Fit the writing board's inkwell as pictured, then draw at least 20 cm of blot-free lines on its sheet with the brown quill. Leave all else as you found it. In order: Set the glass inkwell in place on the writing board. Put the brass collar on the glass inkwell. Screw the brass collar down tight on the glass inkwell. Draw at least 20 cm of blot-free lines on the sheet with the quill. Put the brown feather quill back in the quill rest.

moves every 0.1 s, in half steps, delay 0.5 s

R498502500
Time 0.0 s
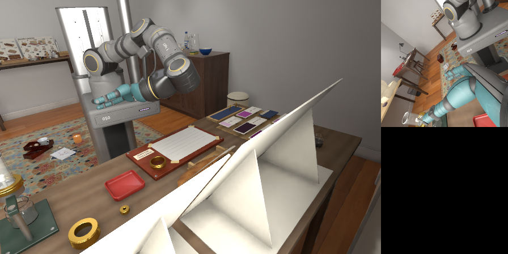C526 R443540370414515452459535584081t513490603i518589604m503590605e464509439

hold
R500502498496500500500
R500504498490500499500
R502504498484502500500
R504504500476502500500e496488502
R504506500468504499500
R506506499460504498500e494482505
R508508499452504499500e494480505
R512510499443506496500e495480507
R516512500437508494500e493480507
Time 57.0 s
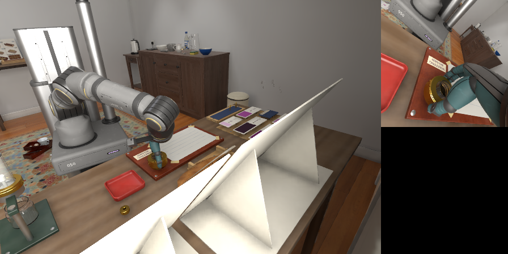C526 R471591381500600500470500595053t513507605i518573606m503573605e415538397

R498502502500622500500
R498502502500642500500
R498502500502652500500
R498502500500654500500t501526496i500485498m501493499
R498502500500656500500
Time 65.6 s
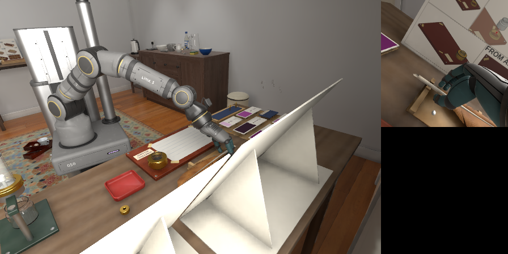C526 R523593388519597517568500426013t513527603i518551604m504554604e423525422

Rt500504500i500497500m500497500
Rt500507500i500495500m500495500
Ri500495500m500495500
Rt500506500i500495500m500495500
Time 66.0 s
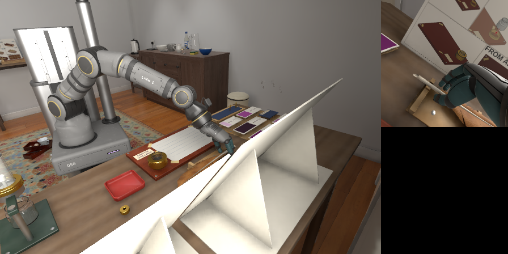C526 R523593388519597517568500426021t512523605i518556605m504556605e423525422

Rt500506500i500495500m500495500
Rt500506500i500495500m500495500
Rt500506500i500495500m500495500
Rt500504498i500498499m500499499
Rt501507497i500497498m500498498
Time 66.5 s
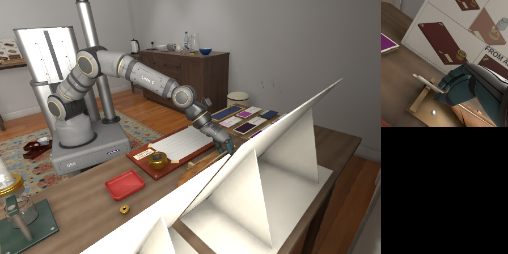C526 R523593388519597517568500426010t512529605i518552605m504551605e423525422

hold
R498498498t501506498
R496484498
R490468497496500502500
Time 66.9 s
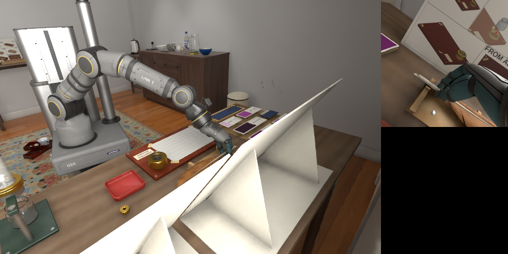C526 R523592388519597517568500426003t512532606i518548606m504548606e423525422

R465454493487500513500
R435448488476500526500
R408444481468500537500
R391446479462500544500
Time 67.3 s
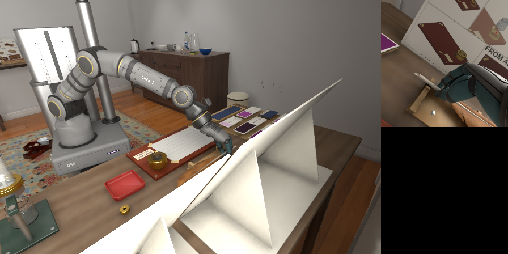C526 R523592388519597517568500426002t513533605i518548605m503548605e423525422

R385450477458500546500
R383452475456500547500
R383456475456500547500
R383460475458500546500
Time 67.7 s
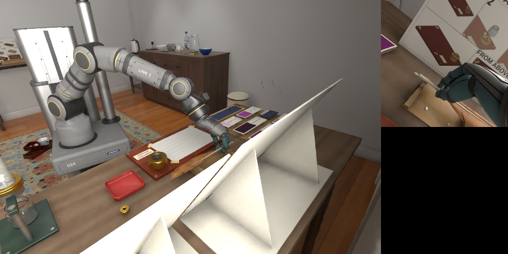C526 R516585387511599510568500427002t513533605i518548605m503548605e419519425

R385466477458500546500
R387470477458502546500
R391472477460502546500
R397474478462500542500
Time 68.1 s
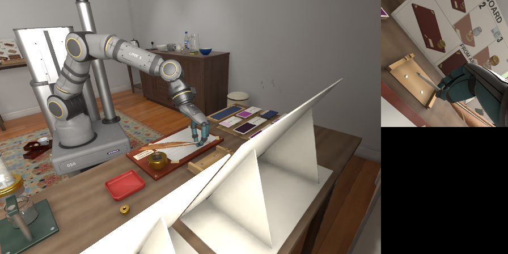C526 R497577382486598487568500427002t513533605i518548605m503548605e411512432

R414480482467500535500
R434486486475500529500
R461492492
R479498494
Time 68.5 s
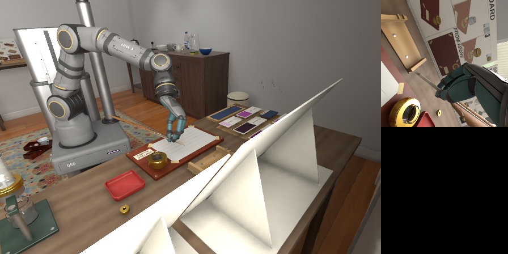C526 R478570378463586465568500427002t513533605i518548605m503548605e404507436

hold
hold
hold
hold
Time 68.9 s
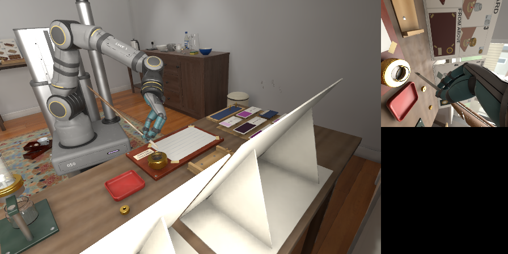C526 R465566375448570451568500427002t513533604i518548605m503548605e399505438

hold
R500514504
R501528508
R505542514
R512548515
R516550517
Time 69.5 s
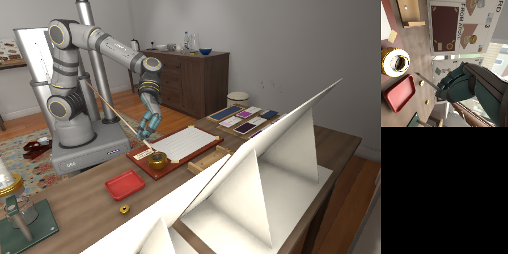C526 R463566374446568450568500427002t513534604i518548605m504548605e399505438

R518548516500500500500
R517542514t499504498
R515536511
R509524507
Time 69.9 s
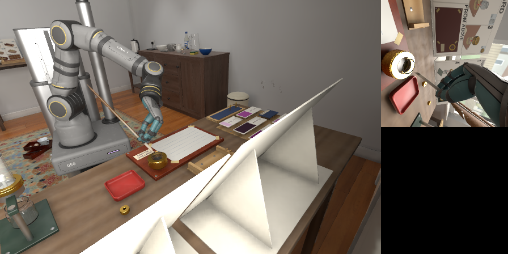C526 R464571376446568450568500427001t513534604i518548605m504548605e401506438

hold
hold
R498502498
R493490493
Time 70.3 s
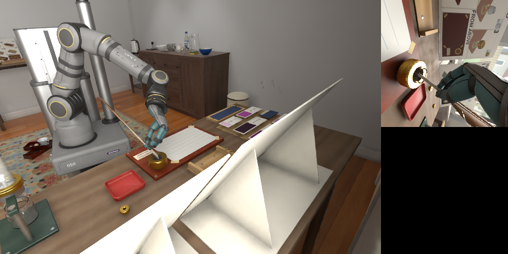C526 R467578379446568450568500427001t512533604i518548605m503548605e406508438

R487476487
R480460482
R478450482
R494448497t501504499
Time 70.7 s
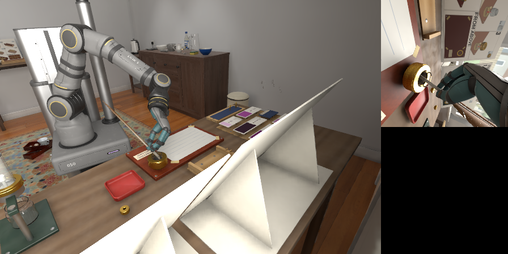C526 R467579380446568450568500427001t512533604i518547605m503548605e407509438

R514456517
R545474544
R567496564
R580514579
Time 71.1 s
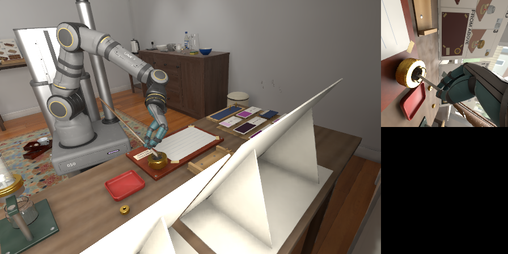C526 R465574377446568450568500427001t512533604i518547605m503548605e403507438

R587526586
R589532588
R589534590500500500500
R589534590
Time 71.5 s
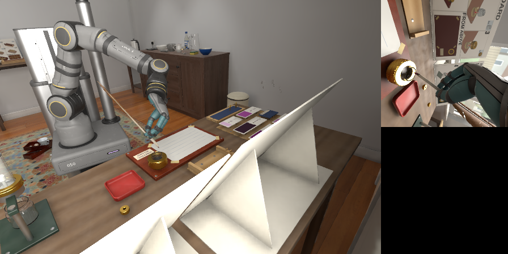C526 R470568383446568450568500427002t512533604i518547605m504547605e404507439

R587534590
R583532584
R576532577
R551532553
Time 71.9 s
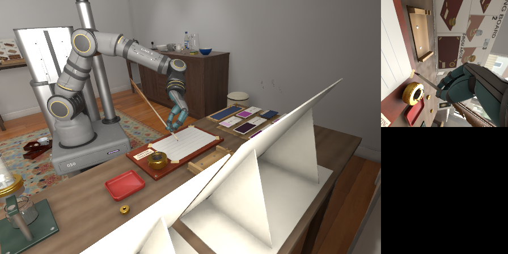C526 R485572397446568450568500427002t512533604i518547605m504547605e416515442

R525532526
R498528500
R484522485
R474514476
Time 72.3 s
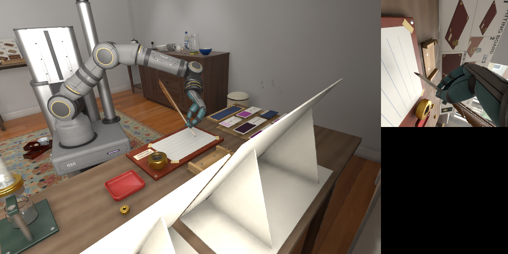C526 R499577411446568450568500427001t512533604i518547605m504547605e428527447

R467510469
R464506465
R462506466
R462504466
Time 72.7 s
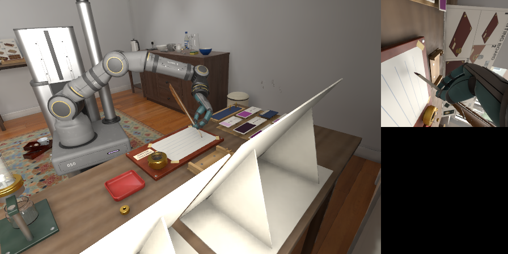C526 R501581414446568450568500427001t513533604i518547605m504547605e431531448

R462504466
R462502466
R462502466
R462502466
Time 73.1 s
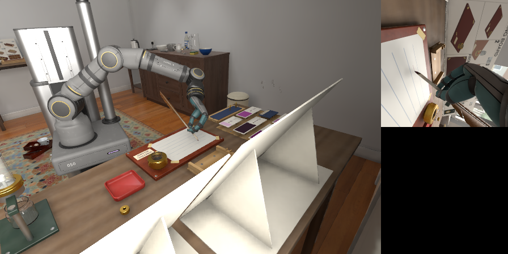C526 R496582409446568450568500427001t512533604i518547605m504547605e427525446

R462504466
R462504466
R462502466
R462502466
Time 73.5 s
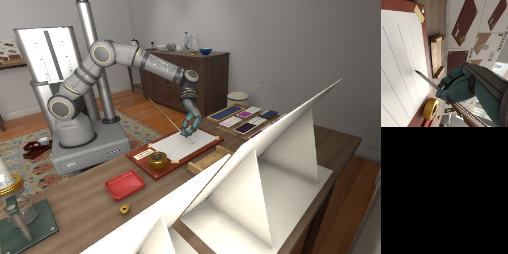C526 R490583404446568450568500427001t512533604i518547605m504547605e423521445

R462502466
R462502466
R464502465
R469494469
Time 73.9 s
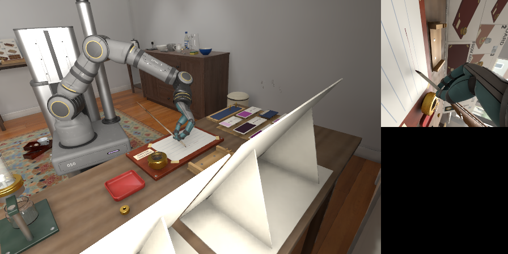C526 R484583398446568450568500427001t512533604i518547605m503548605e419517443

R473486474
R480476482
R487472487
R491478493
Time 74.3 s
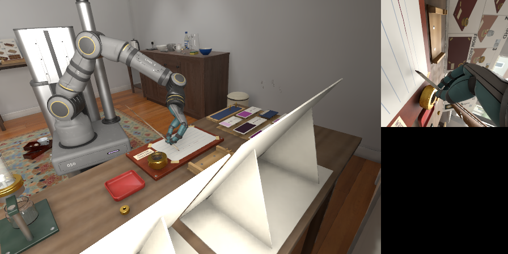C526 R478583393446568450568500427001t512533604i518547605m503548605e415514441

R496488496
hold
hold
hold
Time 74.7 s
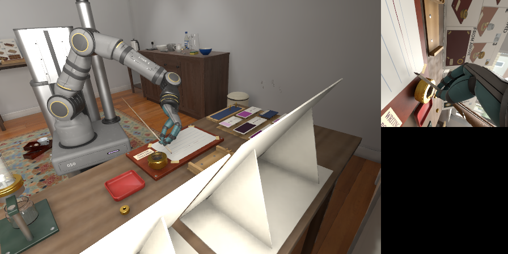C526 R475579389446568450568500427001t512533604i518547605m504547605e411511440

R495484494
R489466487
R473450469
R457448450
R443460433
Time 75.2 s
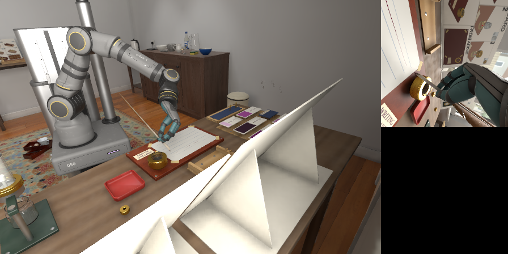C526 R474578389446568450568500427001t512533604i518547605m504547605e410510440

R441482427
R461512450
R488536477
R508550503
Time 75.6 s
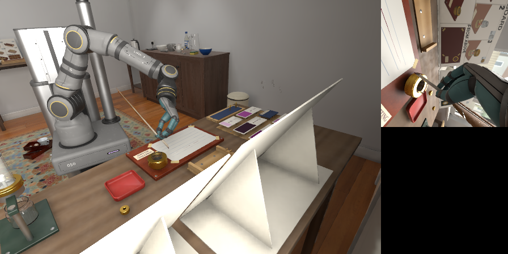C526 R472572386446568450568500427001t512533604i518547605m504547605e405508439

R515552513
R517546514
R515538513
R511526507
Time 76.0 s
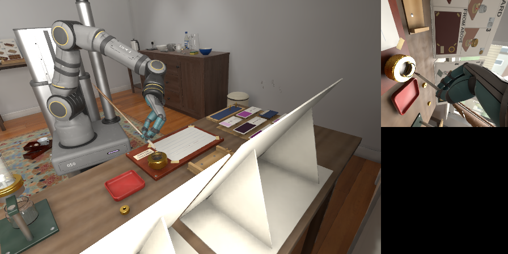C526 R464569377446568450568500427001t512533604i518547605m504547605e401506438

hold
R500508500
R498502498
R493490495
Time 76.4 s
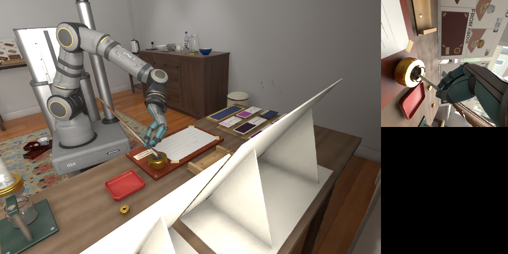C526 R466577379446568450568500427001t512533604i518547605m504547605e406508438

R487474489
R480458482
R478450482
R493450495
